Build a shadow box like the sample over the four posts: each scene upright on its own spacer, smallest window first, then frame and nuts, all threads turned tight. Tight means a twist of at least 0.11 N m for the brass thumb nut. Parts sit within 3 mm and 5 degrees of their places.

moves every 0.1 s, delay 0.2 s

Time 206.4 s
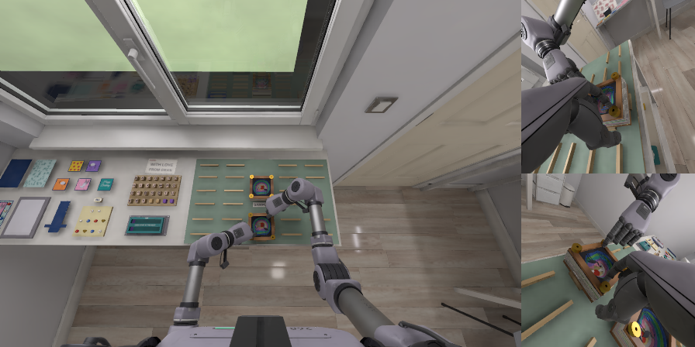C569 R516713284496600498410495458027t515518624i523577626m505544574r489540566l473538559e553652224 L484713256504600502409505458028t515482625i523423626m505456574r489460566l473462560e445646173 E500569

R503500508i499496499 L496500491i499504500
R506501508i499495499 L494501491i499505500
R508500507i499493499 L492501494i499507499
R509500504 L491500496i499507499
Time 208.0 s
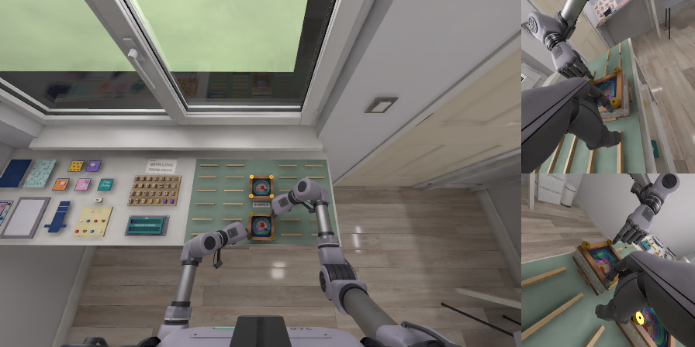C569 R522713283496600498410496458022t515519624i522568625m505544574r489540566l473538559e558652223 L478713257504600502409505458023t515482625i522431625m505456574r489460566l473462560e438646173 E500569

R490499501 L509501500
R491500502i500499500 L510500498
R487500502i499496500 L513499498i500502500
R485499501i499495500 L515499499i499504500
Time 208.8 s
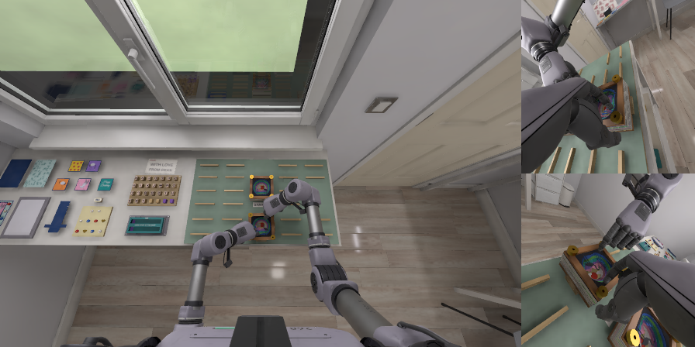C569 R513713283496600498410496458026t515518624i523575626m505544574r489540566l473538559e551652223 L487713257504600502409504458027t515482625i523424626m505456574r489460566l473462560e448647174 E500569

hold
R499500498500498500500t500503500i499496500 L502500497500498500500t500496500i499504500
R499500497500496500500t500504500i499494500 L504500495500496500500t500494500i499506500
R499500497500492500500t500504500i499494500 L503500496500493500500i499506500
R500500499500487500500t500504500 L501500499500491500500t501496499i500505499
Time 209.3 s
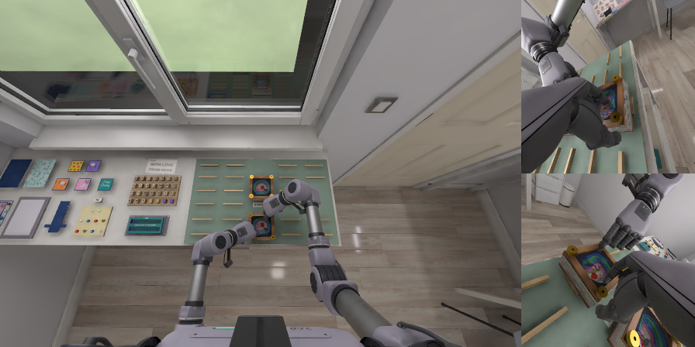C569 R512713283496600498410496457025t515519624i523574626m505544574r489540566l473538559e551652222 L487712257504600502410504457025t515481625i523426626m505456574r489460566l473462560e449646173 E500569

R499500501500481500500t501502500i500496499 L499500500501487500500t501485497i499515496m500500498r500500498l500500498
R499500500500477500500t501511498i499487497m500500498r500500498l500500499 L499500499500484500500t500499500i500501500m500500501r500500501l500501500
R499499500500478500500t500501500i500500499m500500501r500501500l500500501 L500500499500485500500t500493498i499507498m500500499r500500499l500500499
R499499500500484500500i500504501m500500501r500500501l500500501 L500500500500489500500t500505501i501494501m500500501r500500501l500500501
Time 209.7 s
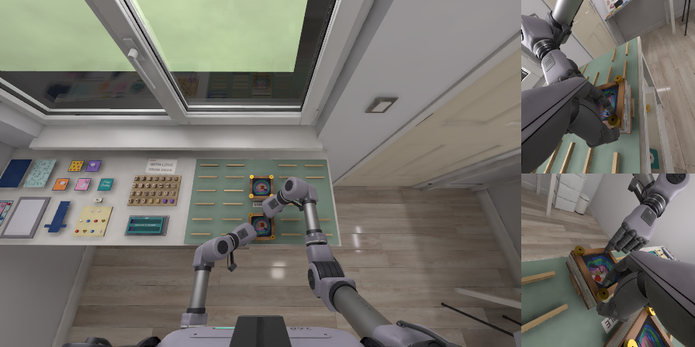C569 R512713282496600497419496441017t515524624i522568626m505544574r489540566l473538559e549651226 L488713256504600503416505446012t515473624i522436625m505456574r489460565l473462559e451644169 E500569

R500499500500492500500i501507501m500500501r500500501 L500500500500494500500
Ri500502501 Lt500505501
hold
Lt500501500i500500501
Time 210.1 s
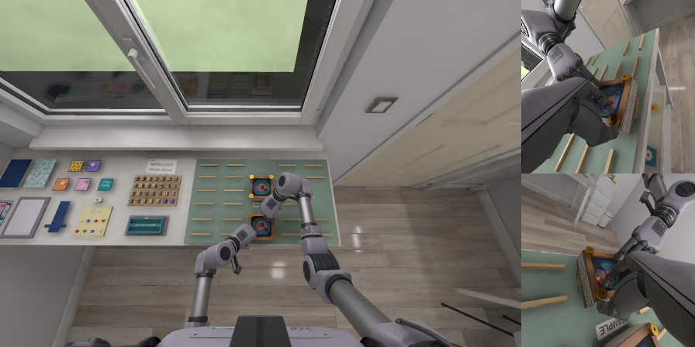C569 R512712282497600497436496424015t515525624i522567625m505544574r489540566l473538560e546649231 L488713256504600503427505432013t515473624i522434625m505456574r489460566l473462559e454642165 E500569

Rt500502500i500498500 Lt500497500i500501500
R501501500500502500500t500505500i499495500 L500500500500502500500t500494500i500504500
R502501500500505500500t500505500 L500500500500505501500i500506500
R503500500500514500500t500504499i499495498l500500499 L500500500500513501500t500495499i499506499
R503500501500526500500t502515496i499485495m500500497r500500498l500500498 L500500500500523500500t502483495i499518494m500500497r500499498l500500498
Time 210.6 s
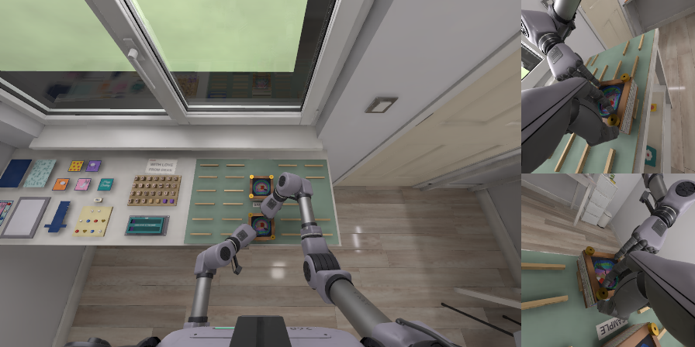C569 R512713282497600497434496425011t515528624i522565626m505544574r489540566l473538560e546650231 L488713256503600503425504434011t515472624i522434626m505456574r489460566l473462560e454642166 E500569

R502500501500540500500i499484495r500500497l500500497 L500500501500535499500t502480493i499520492r500500497
R503500501500552500500t502519494i498479492m500500497r500500497 L500500501500546500500t501487496i499514495m500500497r500500497l500500497
R503500500500557500500i498479491m500500497r500500497l500500498 L501500501500550500500m500500497r500500497
R503500500501559500500t503514495i499483493m500500497r500500497l500500498 L501500502499551500500t503490497i499512496m500500497r500500497l500500498
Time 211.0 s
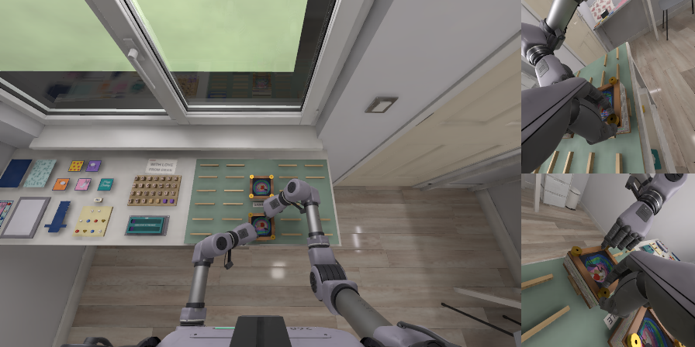C569 R513713282496600498408496461005t514533623i522562625m505544572r489540564l473538557e551652223 L488713256504600502405504468005t514467623i522438625m505456571r489460564l473462558e449646173 E500569

R502500500501560500500t504508498i499488496m500500497r500500497l500500498 L502499501499552500500t503491497i499511496m500500497r500500497l500500498
R502500500501558500500t504505499i499491497m500500497r500500497l500500498 L502499501499551500500t502493498i499509497m500500497r500500497l500500498
R501499500501548500500t504503500i500493498m500500497r500501497l500501498 L502499500499542500500t502493498i499508497m500500497r500499497l500500498
R501499500501534500500t503502499i500494498m500500497l500501498 L502499500499530500500i499509497m500500497l500499498
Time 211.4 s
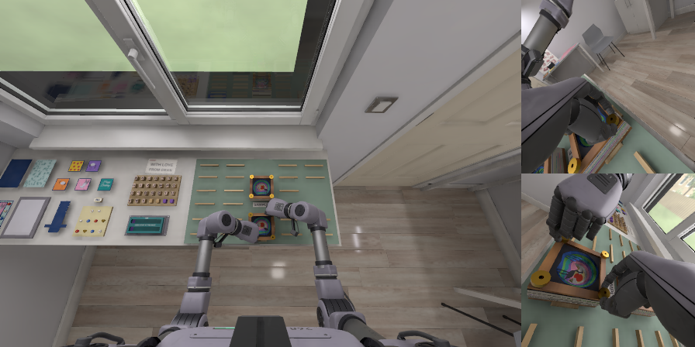C569 R514713282496600501410496543005t514533623i522562625m505544568r489540560l473538555e554653200 L488713256504600499409504541006t514468624i522438625m505456568r489460560l473462555e450652192 E500569

R500500500501519499500t502502500i500496499r500502499 L502499499499516500500t502491498m500500497r500499498l500499498
R500500500501507499500t501501499i500497499m500500501r500501501 Lt502489497i499511496m500499498r500499498l500499498
Rt501504499i500495499r500500502l500500501 Lm500499498r500499499
Rt501505499r500500501 L501500500500500500500r500499499l500499499
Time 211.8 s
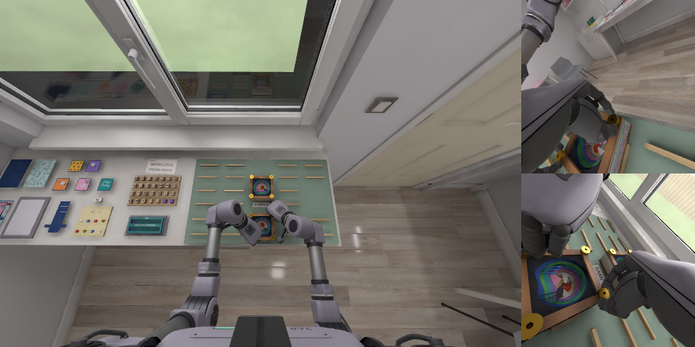C569 R514713282497600503436496577007t515530624i522562625m505544565r488542558l473539553e548651187 L489713256504600497429505571007t515469624i522439625m505456564r488459557l473461553e456652202 E500569

Rt501508498i499492497m500500499r500500499l500501500 Li499509497
Rt501506499i500494498 Lt501492498i499507498
R500500500500498500500t501502500i500498500m500500499r500499500l500500499 L500499500500498500500t501497499i500502499
R501500500500494500500t500499500i500501500m500500501r500500501l500499500 L500499500500495500500t500501500i500500499l500501500
R501500500500485500500t500499500i500501500 L500500501500487500500i500499500
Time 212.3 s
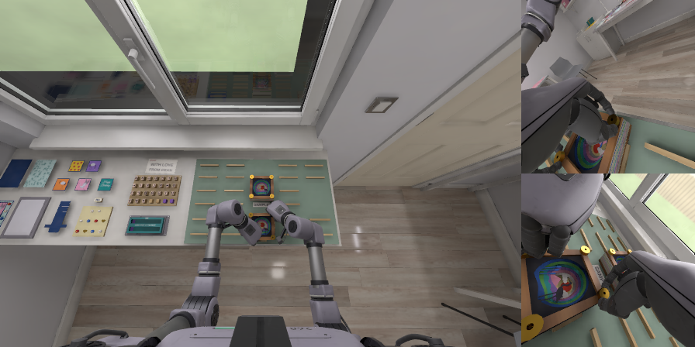C569 R514713282497600503436496576007t515531624i522561625m505544565r488542558l472540553e548650187 L489713256504600497429504571007t515469624i522439625m505455563r488457556l472460551e456652202 E500569

R501500501500475500500t500499500i500501500 L499500501500477500500t500501500
R500501501500460500500t500498500i500501500 L497500501500465500500i500499500
R500501501499449500500t500496500i500502500 L497501500500455500500t500503500i500498500
R499500501499442500500t500497500i500502500 L498501500500450500500i500498500
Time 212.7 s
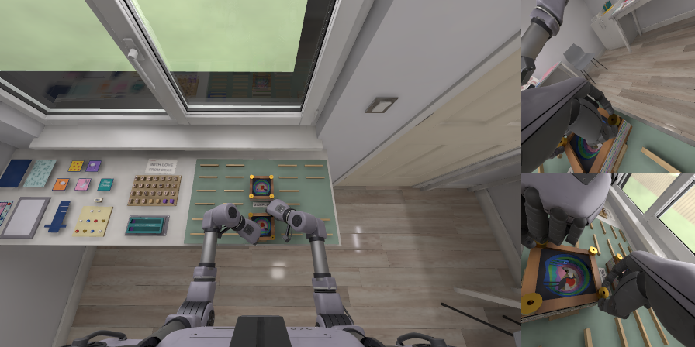C569 R514713282497600503417496556010t515529624i522564626m505544566r488542559l473539553e551652191 L489712256504600498414504551010t514471624i522437625m505455563r488457556l473461551e453652198 E500569

R499499502499442500500t500499500 L498500499501449500500t500502500
R498499501499440501500i500502500m500500501r500500501l500500501 L499500498501448500500m500501503r500501502l500500502
R497499500499444500500t500499500m500500504r500499503l500499503 L499500498501450500500t500501500i500499500m500501507r500502506l500501504
R497499500499453500500t500499500r500499504l500499503 L500500499501458500500m500502507r500502508l500501505
